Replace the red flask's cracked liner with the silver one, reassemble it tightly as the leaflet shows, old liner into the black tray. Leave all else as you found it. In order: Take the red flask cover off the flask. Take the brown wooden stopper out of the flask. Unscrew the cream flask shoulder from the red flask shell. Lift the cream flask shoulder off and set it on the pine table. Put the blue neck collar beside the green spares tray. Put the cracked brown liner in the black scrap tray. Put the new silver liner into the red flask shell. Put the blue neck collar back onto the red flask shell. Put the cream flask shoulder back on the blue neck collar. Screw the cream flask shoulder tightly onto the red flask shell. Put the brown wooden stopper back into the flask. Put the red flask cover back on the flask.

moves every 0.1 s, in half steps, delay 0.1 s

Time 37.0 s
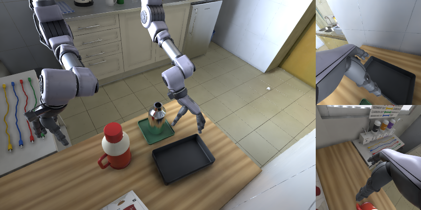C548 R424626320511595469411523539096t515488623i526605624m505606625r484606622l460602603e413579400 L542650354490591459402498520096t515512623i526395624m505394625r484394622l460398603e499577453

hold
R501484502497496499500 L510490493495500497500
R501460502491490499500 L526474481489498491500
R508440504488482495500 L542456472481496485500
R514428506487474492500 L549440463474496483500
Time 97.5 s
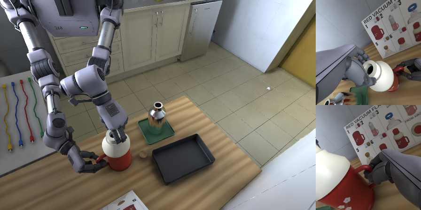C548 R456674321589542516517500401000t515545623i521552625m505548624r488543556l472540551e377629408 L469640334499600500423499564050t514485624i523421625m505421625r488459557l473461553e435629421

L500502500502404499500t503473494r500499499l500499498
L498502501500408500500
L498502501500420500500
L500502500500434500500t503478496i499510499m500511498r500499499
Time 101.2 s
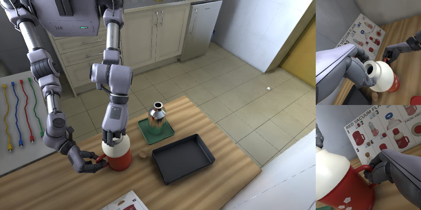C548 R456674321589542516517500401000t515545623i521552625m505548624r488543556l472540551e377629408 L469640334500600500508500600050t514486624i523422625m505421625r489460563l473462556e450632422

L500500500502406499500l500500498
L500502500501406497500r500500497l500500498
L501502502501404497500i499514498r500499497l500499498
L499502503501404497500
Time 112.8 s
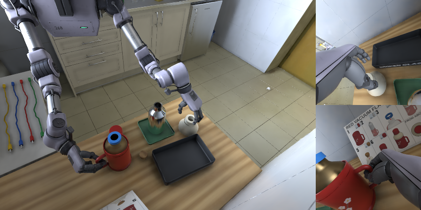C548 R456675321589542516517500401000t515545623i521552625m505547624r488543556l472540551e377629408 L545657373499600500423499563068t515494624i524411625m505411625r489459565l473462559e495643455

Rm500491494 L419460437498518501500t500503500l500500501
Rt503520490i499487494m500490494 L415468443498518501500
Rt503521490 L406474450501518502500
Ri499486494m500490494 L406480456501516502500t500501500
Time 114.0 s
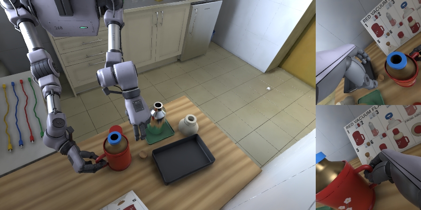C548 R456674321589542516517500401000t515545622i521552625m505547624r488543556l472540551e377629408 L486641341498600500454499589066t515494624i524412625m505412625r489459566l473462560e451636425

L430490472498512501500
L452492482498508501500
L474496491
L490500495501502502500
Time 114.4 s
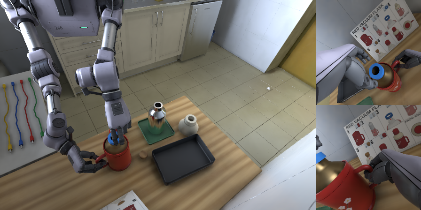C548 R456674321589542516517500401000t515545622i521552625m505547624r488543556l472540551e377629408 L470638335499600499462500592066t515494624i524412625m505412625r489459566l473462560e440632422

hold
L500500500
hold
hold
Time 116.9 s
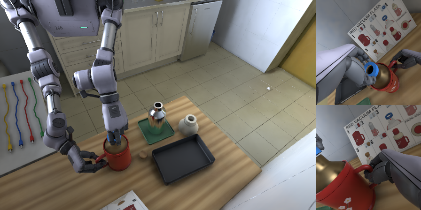C548 R456674321589542516517500401000t515545622i521552625m505547624r488543556l472540551e377629408 L469640334499600499462500593044t515483624i523423625m505423625r489460561l473462556e439633423

L500468500t501488498r500499497l500500498
L500474500
L500482500m500505499r500499498l500499498
L500492500
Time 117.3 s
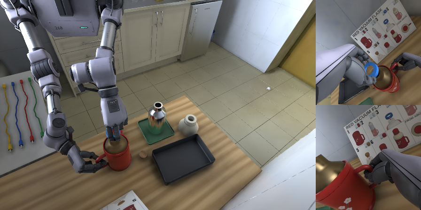C548 R455674321589542516517500401000t515545622i521552625m505547624r488543556l472540551e377629408 L469633334499600499462500593044t515483624i523424625m505424625r488459558l473462554e440629420

Lr500499498l500499498
hold
hold
L508510525500502500500r500498499l500499499
L517520553500504500500
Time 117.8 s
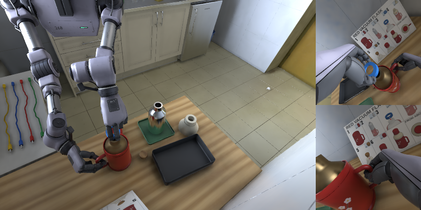C548 R455674321589542516517500401000t515545622i521552625m505547624r488543556l472540551e377629408 L469633334499600499463500593044t515483624i523424625m505423625r488458556l473461552e440629420

L525536574500506500500
L528546581502508499500
L530560581502508499500
L526572576502508499500
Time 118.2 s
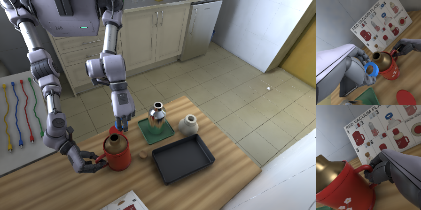C548 R455674321589542516517500401000t515545622i521552625m505547624r488543556l472540551e377629408 L474641351499600499467501594044t515483624i523424625m505423625r488457555l472460551e441641429

L522582564502508499500
L518590551502508499500
L515598541502508499500
L511602534500508500500
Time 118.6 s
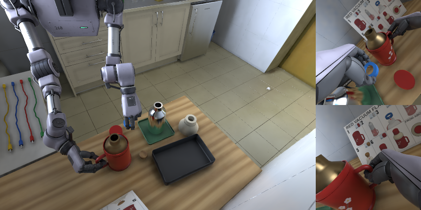C548 R455674321589542516517500401000t515545622i521552625m505547624r488543556l472540551e377629408 L479663365500600500474500597044t515483624i523424625m505423625r488457555l472460551e446657450

L509604529500508500500
L508598525500506500500
L506580519500504500500
L504566513
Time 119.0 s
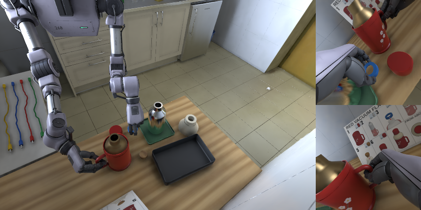C548 R455674321589542516517500401000t515545622i521552625m505547624r488543556l472540551e377629408 L481683370500600501479499598044t515483624i523424625m505423625r488457555l472460551e448663463

L502552506499502498500
L501538502
L500522500
L500512500t501491499i500504500m500504499
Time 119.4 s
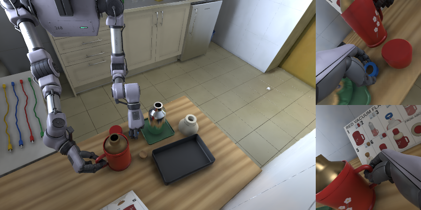C548 R455674321589542516517500401000t515545622i521552625m505547624r488543556l472540551e377629408 L481692371501600500479500598044t515483624i523424625m505423625r488457555l472460551e448664467

Lt500497500i500501500m500501500
Lt500501500i500499500m500499500
hold
Lt500501500i500499500m500499500
Lt500501500i500499500m500499500
Lt500503500i500497500m500497500
Lt500507500i501494500m500494500r500501503l500501502
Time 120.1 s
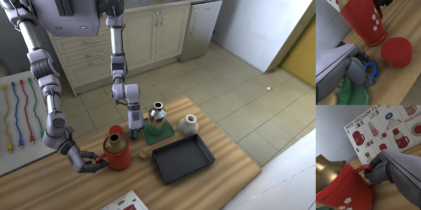C548 R455674321589542516517500401000t515545622i521552625m505547624r488543556l472540551e377629408 L481692371501600500479500598049t515485625i523421625m505421625r488457555l472460551e448664467

Lt500509500i501491500m500491500r500501505l500501504
Li501494500m500494500r500501505l500501504
Lt500503500r500501505l500501505
Lm500499500r500501505l500501504
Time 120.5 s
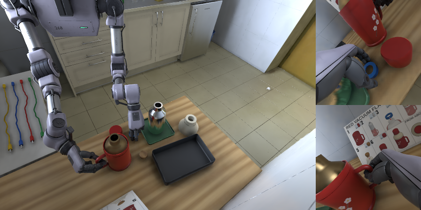C548 R455674321589542516517500401000t515545622i521552625m505547624r488543556l472540551e377629408 L481693371501600500479500598065t515493625i524413625m505413625r488458560l473461555e448664467

Lr500501504l500501504
Lr500501503
Lr500501502
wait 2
L500470500
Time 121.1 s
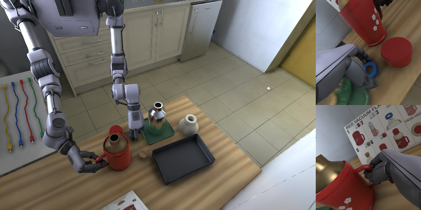C548 R455674321589542516517500401000t515545622i521552625m505547624r488543556l472540551e377629408 L481692371501600500479500598066t515494625i524413625m505413625r489460566l473463559e448664467

L499438496499500503500
L500418485497498511500
L498408475496498520500t500499500i500501500m500502500
L497400465494498527500t500498500m500501500
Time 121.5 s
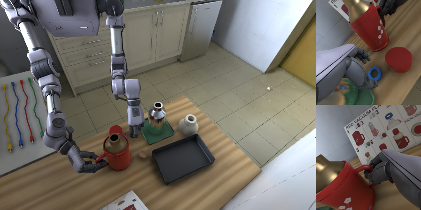C548 R455675321589542516517500401000t515545622i521552625m505547624r488543556l472540551e377629408 L481681370497600499479501598066t515494625i524413625m505413625r489460566l473463559e450662463

L496398459493496532500t500493500i500503500m500503500r500500498l500500499
L497396457494496533500t500501500i500500499m500501500r500501500l500499500
L497400457491496532500t500497500i500503500m500503500r500500499l500500499
L493408446490494535500t500502500i500499500m500499500r500500501l500500501
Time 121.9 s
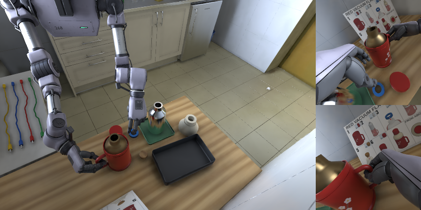C548 R455675321589542516517500401000t515545622i521552625m505547624r488543556l472540551e377629408 L479659361476597494476500597060t515490625i524415625m505415626r489460565l473462559e461656451

L490422434491494537500m500499500
L488442424493496536500i500499500m500499500
L488464422493496532500
L490484434493496523500
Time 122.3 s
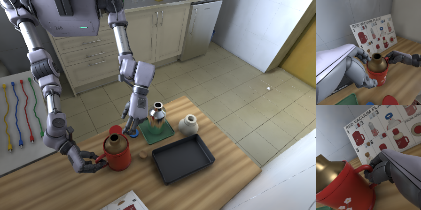C548 R456674321589542515517500401000t515545622i521552625m505547624r488543556l472540551e377629409 L476641345450585486472499596062t515491625i524415625m505415626r489460566l473462560e470644437

L491496452494496514500
L493502473496498508500
L496502489
L499502496499500503500
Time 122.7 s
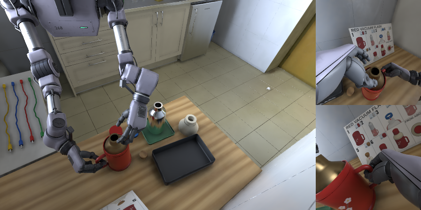C548 R455674321589542516517500401000t515545622i521552625m505547624r488543556l472540551e377629408 L474639336441579483471500596062t515491625i524415625m505415626r489460566l473462560e469641434

hold
hold
hold
L491518499499500498500
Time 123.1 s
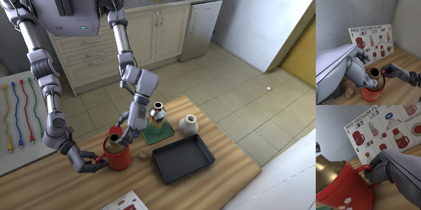C548 R455674321589542516517500401000t515545622i521552625m505547624r488543556l472540551e377629408 L474639336441579482471500596062t515491625i524415625m505415626r489460566l473462560e470641434

L482536495t500499500i500502500m500502500
L479540494t500496500i499505500m500505500
L484530495t500492500m500505500
L491518497t500491500i500505500m500505500
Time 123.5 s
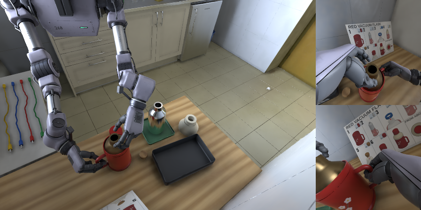C548 R455674321589542516517500401000t515545622i521552625m505547624r488543556l472540551e377629408 L471646334441579482471500596057t515489625i524418625m505418626r489460566l473462560e466643435

L496508499t500496500i500505500m500505500
Lt500497500i500505500m500505500
Li500501500m500502499
Lt501493499i500503500m500503499r500500498l500500498
